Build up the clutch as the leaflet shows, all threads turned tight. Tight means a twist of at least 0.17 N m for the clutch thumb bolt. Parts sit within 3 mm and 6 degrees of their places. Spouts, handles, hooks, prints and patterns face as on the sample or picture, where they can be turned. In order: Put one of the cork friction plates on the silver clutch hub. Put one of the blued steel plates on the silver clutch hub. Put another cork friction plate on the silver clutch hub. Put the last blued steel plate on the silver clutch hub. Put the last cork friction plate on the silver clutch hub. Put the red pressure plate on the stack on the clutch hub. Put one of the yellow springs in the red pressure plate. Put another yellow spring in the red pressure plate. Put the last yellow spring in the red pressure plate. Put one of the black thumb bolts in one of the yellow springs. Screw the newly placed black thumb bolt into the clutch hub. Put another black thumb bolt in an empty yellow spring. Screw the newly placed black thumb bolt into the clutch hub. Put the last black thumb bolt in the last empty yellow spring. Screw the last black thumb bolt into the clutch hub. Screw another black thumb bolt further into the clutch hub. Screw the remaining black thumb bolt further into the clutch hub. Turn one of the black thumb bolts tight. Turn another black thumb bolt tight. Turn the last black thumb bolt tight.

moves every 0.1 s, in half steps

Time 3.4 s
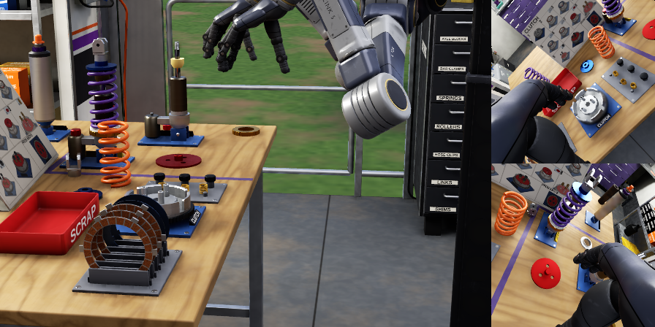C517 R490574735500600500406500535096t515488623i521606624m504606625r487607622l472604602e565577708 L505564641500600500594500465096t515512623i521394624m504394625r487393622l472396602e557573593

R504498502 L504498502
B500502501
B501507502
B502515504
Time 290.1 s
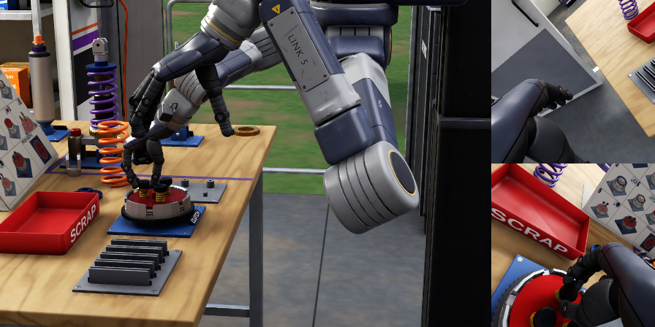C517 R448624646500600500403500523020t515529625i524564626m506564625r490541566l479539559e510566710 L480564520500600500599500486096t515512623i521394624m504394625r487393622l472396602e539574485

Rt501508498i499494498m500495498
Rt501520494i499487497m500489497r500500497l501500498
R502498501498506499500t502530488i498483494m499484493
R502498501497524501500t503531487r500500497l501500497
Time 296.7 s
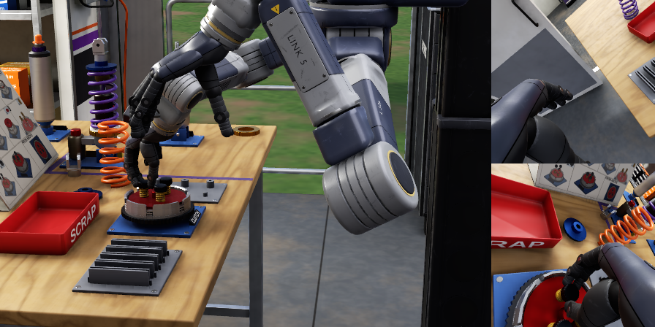C517 R447624646500600499437500578014t507533623i524560624m507564625r491540560l479540554e501574695 L480564520500600500599500486096t515512623i521394624m504394625r487393622l472396602e539574484

R504496502500576500500
R506496502501560498500t518527489i497491497m498484493l500501498
R506496502501534498500t519527489m498483493r499501498l500501498
R506496500500512500500
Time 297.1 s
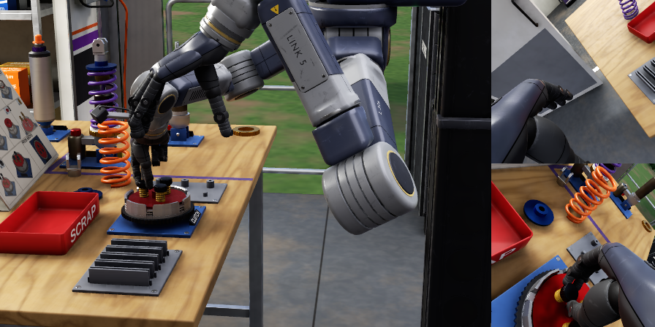C517 R448624646500600500476500597013t506534622i524562625m507562624r490541557l479541552e497577684 L480564520500600500599500486096t515512623i521394624m504394625r487393622l472396602e539574485

Rt518526489i497487495m498487494r499501499l500501499
hold
Rt513520493i498489496m499491496r500501500
R498496499t505507498i499496499m501498499
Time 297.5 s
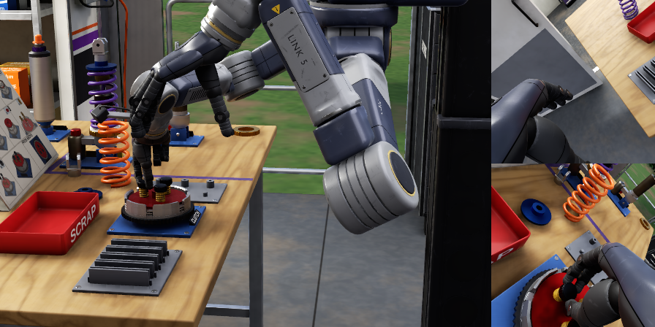C517 R448624646500600500477500597012t508534622i525563625m505560624r490542556l478542551e497577684 L480564520500600500599500486096t515512623i521394624m504394625r487393622l472396602e539574485

Rt500499500i500501500m501502501r500499500
R498496499497498501500t500498500i499502500m501503501r500499500
R498498499t500497500i499503500m501504500
R500500500500496500500t500496500i500503500m501504500
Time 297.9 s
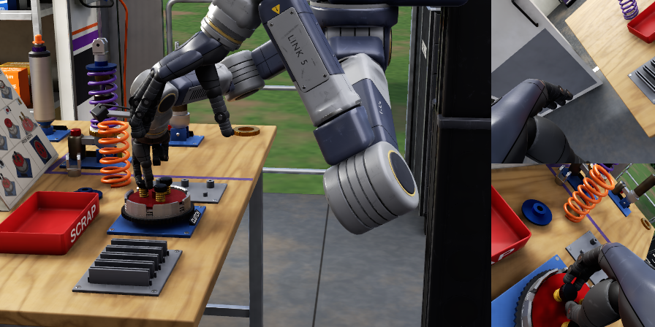C517 R448624646500600500477500597019t507531622i524565625m506564625r490541556l478542551e497577684 L480564520500600500599500486096t515512623i521394624m504394625r487393622l472396602e539574485

Rt504489501i500508500m501509500r500499502l500499501e497492503
R502498501500496500500t506490501i500506500m500509500r500499506l501498505
R501494503t506493501m500505500l500498504
R503486503500496500500t504498501l501498504
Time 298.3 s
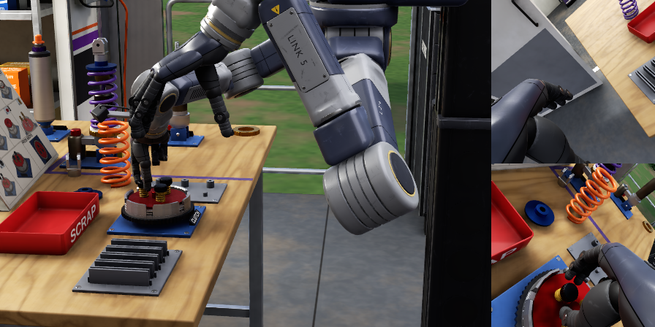C517 R448624646500600500474500597036t512521623i524572625m507573625r490540561l479540555e496576685 L480564520500600500599500486096t515512623i521394624m504394625r487393622l472396602e539575485

R505480504500494500500r500500502l500499504
R509478504500488500500r500500502l501500504e496476520
R515478506500482500500t501500500r500500502e496462531
R520484510499474502500r500500502e503460540
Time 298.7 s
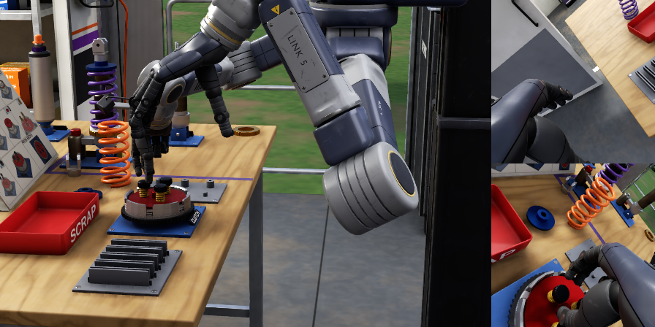C517 R449619646500600500466500594036t514521624i524572625m507573625r490540564l479539559e496571689 L480564520500600500599500486096t515512623i521394624m504394625r487393622l472396602e539574485

R525492513500468500500t501500500r500500502e511462548
R529496514498464499500e518472546
R530498512498464499500
R528500511500466500500
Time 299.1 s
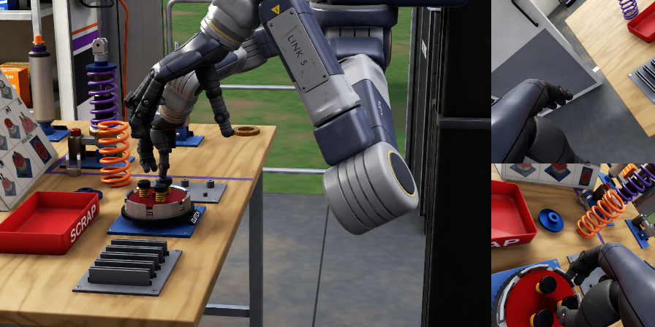C517 R455618649499600499443500582036t515521624i524572625m507573625r490540566l479539559e500565699 L480564520500600500599500486096t515512623i521394624m504394625r487393622l472396602e539575485

R523500512501472498500
R516498509500480500500
R511498505500486500500t500503500i500497500m500497500
R506500502500484500500t501507499i499497500m499498500
